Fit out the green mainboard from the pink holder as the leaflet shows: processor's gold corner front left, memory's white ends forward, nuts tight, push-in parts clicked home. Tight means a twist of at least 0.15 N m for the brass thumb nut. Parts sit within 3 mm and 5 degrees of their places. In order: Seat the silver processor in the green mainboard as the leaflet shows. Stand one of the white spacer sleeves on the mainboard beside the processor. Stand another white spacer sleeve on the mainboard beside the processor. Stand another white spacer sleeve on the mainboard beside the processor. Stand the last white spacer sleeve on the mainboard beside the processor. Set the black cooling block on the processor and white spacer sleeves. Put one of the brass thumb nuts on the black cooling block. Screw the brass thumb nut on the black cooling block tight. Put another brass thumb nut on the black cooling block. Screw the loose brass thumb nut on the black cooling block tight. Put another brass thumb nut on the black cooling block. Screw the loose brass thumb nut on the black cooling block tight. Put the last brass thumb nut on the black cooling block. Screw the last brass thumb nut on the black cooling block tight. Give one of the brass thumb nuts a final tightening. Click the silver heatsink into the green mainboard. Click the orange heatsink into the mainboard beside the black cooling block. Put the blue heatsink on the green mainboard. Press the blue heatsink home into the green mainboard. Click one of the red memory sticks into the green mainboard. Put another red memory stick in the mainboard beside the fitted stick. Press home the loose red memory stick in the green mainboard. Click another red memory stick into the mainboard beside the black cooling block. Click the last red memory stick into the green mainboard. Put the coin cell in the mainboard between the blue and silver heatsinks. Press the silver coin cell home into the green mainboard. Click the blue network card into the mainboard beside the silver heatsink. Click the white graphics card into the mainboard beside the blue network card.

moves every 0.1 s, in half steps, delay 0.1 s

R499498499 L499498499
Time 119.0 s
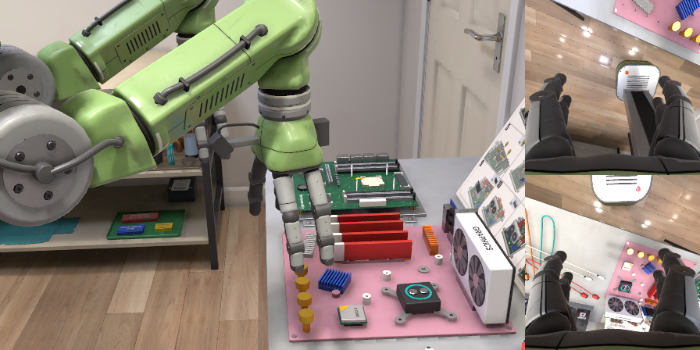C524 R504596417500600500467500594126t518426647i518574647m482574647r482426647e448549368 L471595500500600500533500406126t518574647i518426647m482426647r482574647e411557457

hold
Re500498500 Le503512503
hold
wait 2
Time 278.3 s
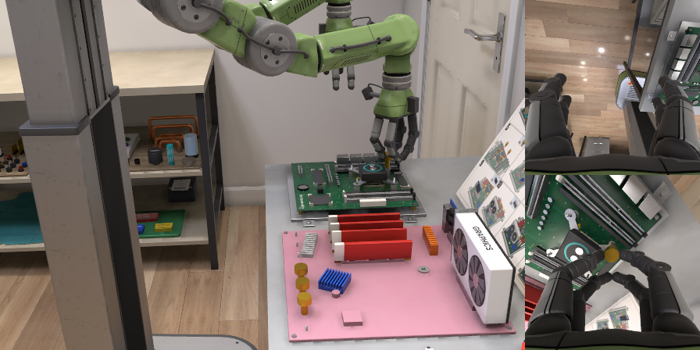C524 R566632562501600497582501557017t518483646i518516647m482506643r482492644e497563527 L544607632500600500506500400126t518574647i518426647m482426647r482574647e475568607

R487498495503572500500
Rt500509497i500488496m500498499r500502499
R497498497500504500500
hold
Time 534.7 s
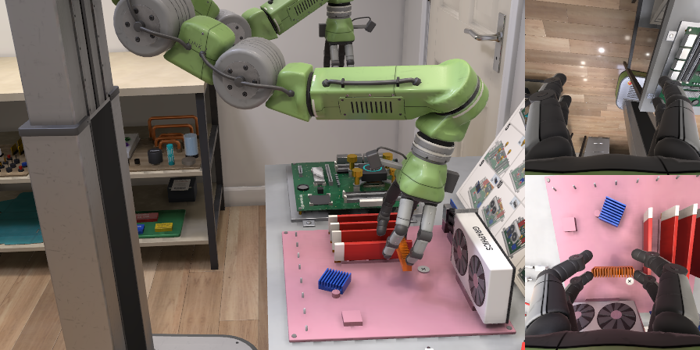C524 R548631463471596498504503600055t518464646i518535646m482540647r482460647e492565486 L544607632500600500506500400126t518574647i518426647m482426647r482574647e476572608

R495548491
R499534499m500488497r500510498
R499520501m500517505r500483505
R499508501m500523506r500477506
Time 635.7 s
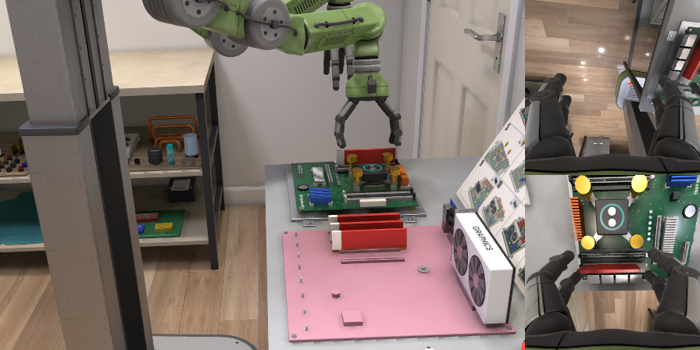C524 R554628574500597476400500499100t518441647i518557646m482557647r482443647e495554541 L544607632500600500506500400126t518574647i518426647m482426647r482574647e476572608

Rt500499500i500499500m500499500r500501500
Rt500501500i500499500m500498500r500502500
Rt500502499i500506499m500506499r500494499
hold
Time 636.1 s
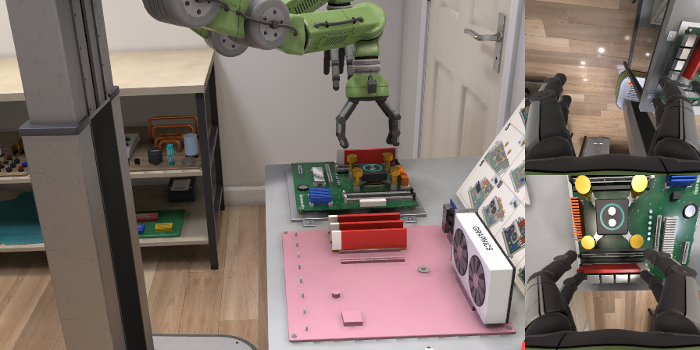C524 R554628574500597476400500499095t518442647i518553647m482553647r482448647e495554541 L544607632500600500506500400126t518574647i518426647m482426647r482574647e476572608

Ri500503500
hold
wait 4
R497506497
R496514498
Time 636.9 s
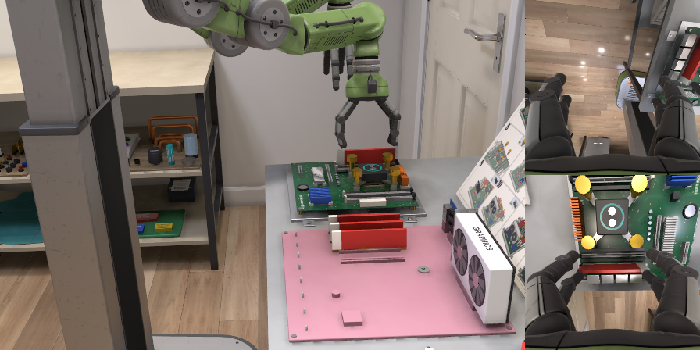C524 R554628574500597476400500499096t518444647i518556647m482556646r482445646e495554541 L544607632500600500506500400126t518574647i518426647m482426647r482574647e476572608

R495518494
R493516490
R493518487
R492524486
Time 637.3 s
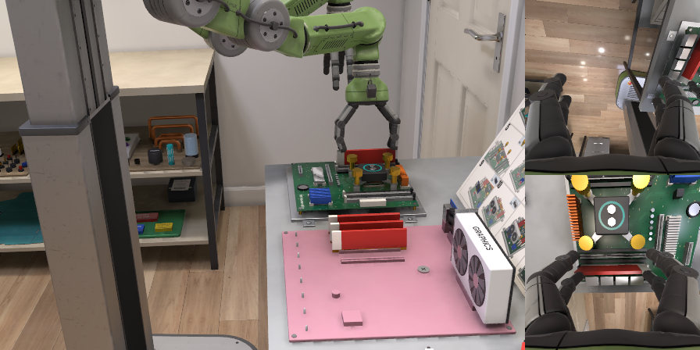C524 R554631574500597476400500499096t518444647i518556647m482556646r482445646e495555541 L544607632500600500506500400126t518574647i518426647m482426647r482574647e476572608

R491532484r500499501
R489536483m500499502
R488536481496502501500
hold
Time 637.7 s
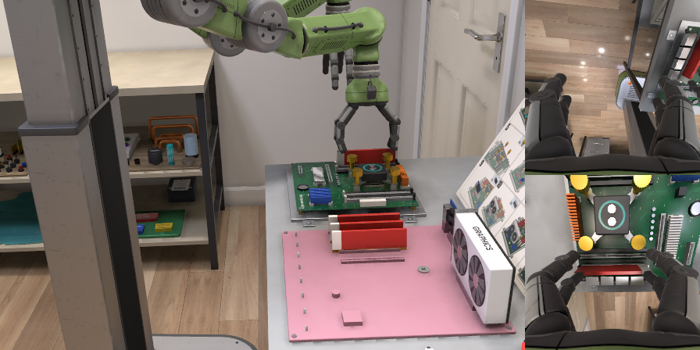C524 R554631574501598479400501499096t518444647i518556647m482557645r482445646e495555540 L543607632500600500506500400126t518574647i518426647m482426647r482574647e476572608

hold
R488534484m500499503
R491526487r500498502
R492514491m500498503
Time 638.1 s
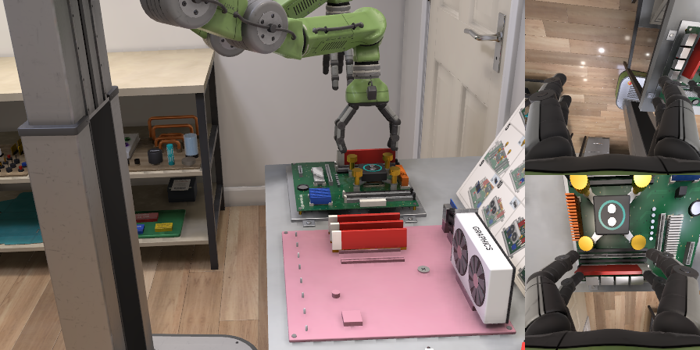C524 R554631574500598479400500499096t518444647i518556647m482557646r482445646e495556540 L543607632500600500506500400126t518574647i518426647m482426647r482574647e476572608

R495502494
R496490496r500497501
R497482497
R496478498m500500499r500499499
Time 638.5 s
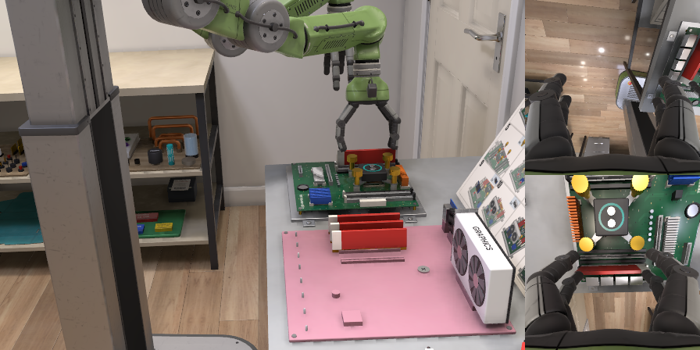C524 R554630574500597477400500500096t518444647i518556647m482555648r482443648e495555540 L544607632500600500506500400126t518574647i518426647m482426647r482574647e476572608

R496484498r500501499
hold
Rm500501499r500501499
hold
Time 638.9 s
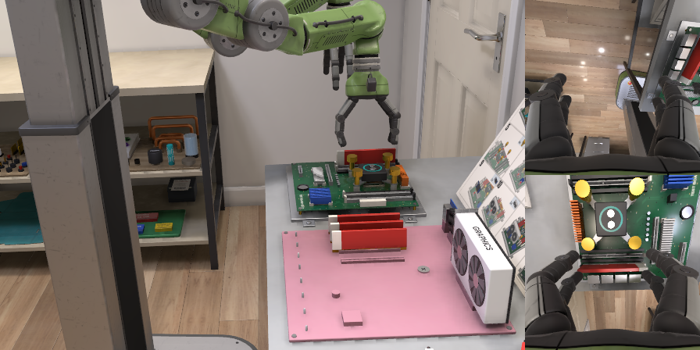C524 R553627574500597476400500500096t518444647i518556647m482555647r482444647e494555540 L544607632500600500506500400126t518574647i518426647m482426647r482574647e476572607

R497496497t500496500i500503500m500504500r500497500
R498484491t500491500i500509500m500510500r500491500e499492496 Le503502500
R497472481t500489501i500514500m500514500r500486500
R492474453t500488500i500516499m500516499r500483499
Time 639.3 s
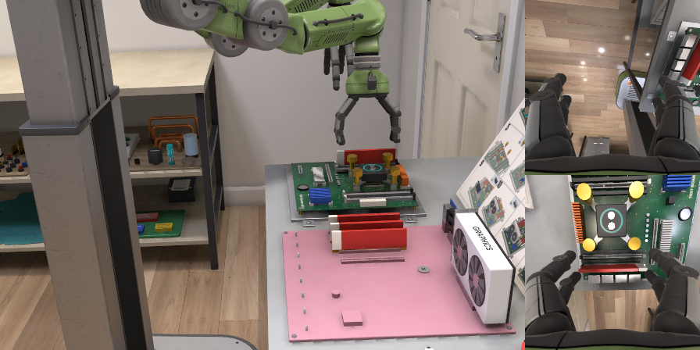C524 R554624573500597476400500500114t518436647i518565647m482565647r482435647e494554539 L544607632500600500506500400126t518574647i518426647m482426647r482574647e476572608

R486484423t500485497i500516496m500516496r500484496
R483494399501500501500t500487496i500510496m500510496r500490496
R484498387t500491496
R484502382
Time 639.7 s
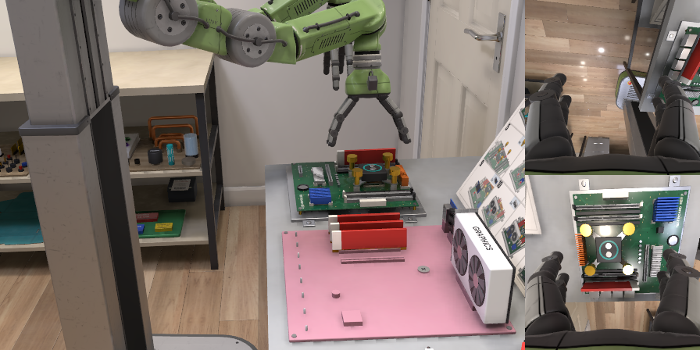C524 R551622554500597477400500500126t518420644i518580643m482580643r482420643e486561526 L544607632500600500506500400126t518574647i518426647m482426647r482574647e476572608

R485502380500500500500t500500499
R484502382
R484502382
R484502382499500501500
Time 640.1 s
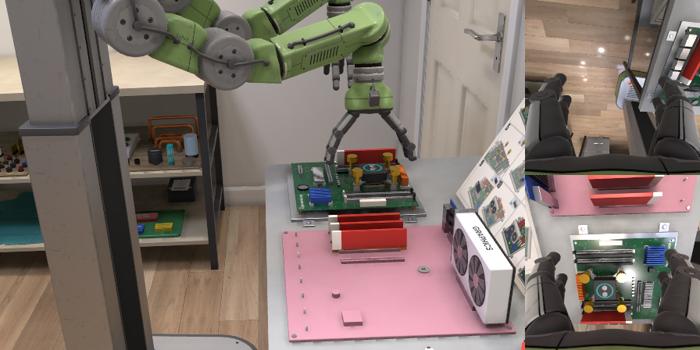C524 R548622533501598478400501500126t518419642i518581643m482581643r482419643e479565516 L544607632500600500506500400126t518574647i518426647m482426647r482574647e476572608

R484502382
R484502382500500500500
R484502382
R485506386
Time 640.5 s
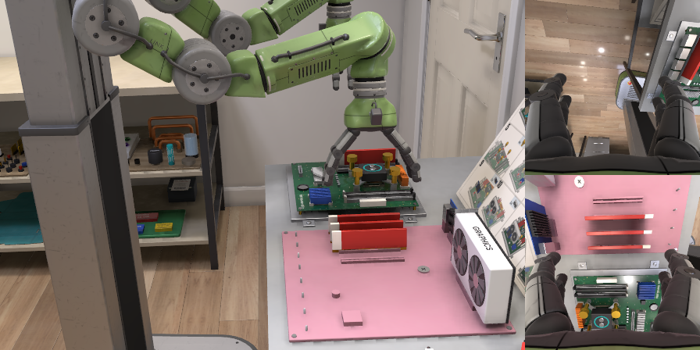C524 R545623509501598479400501500126t518419642i518581643m482581643r482419643e470568507 L544607632500600500506500400126t518574647i518426647m482426647r482574647e476572608

R486514396499500501500
R488526419
R491536443
R494534470
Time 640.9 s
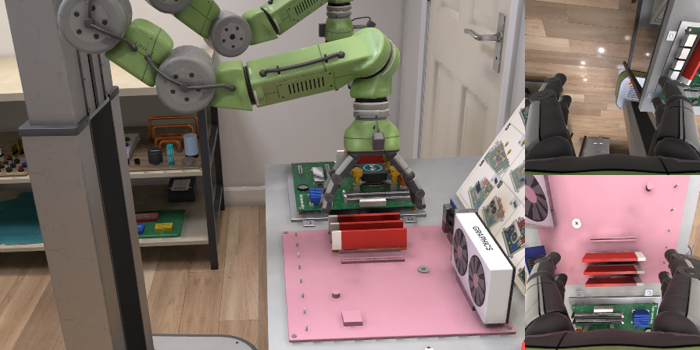C524 R542627490500598480400500500126t518419642i518581643m482581643r482419643e466569501 L544607632500600500506500400126t518574647i518426647m482426647r482574647e476572608

R498526489
R497516497
hold
R497500500501500499500
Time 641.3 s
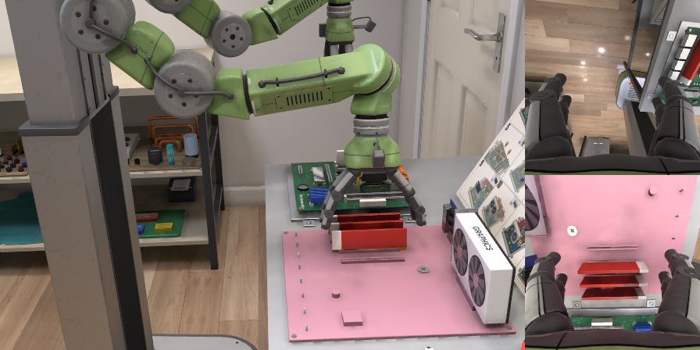C524 R542632488500598479400500500126t518419642i518581643m482581643r482419643e465571500 L544607632500600500506500400126t518574647i518426647m482426647r482574647e476572608

hold
hold
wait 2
R499498501
hold
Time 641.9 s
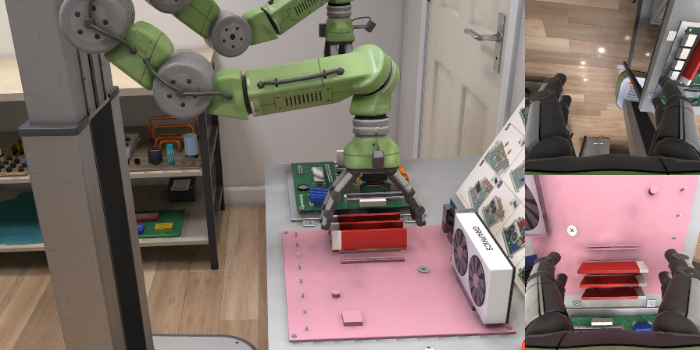C524 R542632488500598480400500500126t518419642i518581643m482581643r482419643e465571500 L544607632500600500506500400126t518574647i518426647m482426647r482574647e476572608

hold
R497500500
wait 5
R499514501
R499530501499500501500e504500502 Le501502501
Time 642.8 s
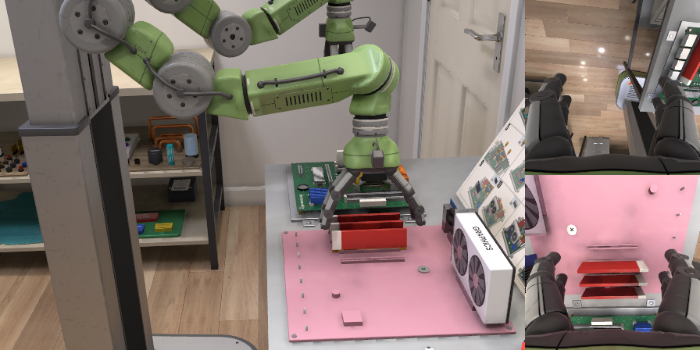C524 R542632488500598480400500500126t518419642i518581643m482581643r482419643e465571500 L544607632500600500506500400126t518574647i518426647m482426647r482574647e476572608

R499532501
R499524501
R497514500
hold
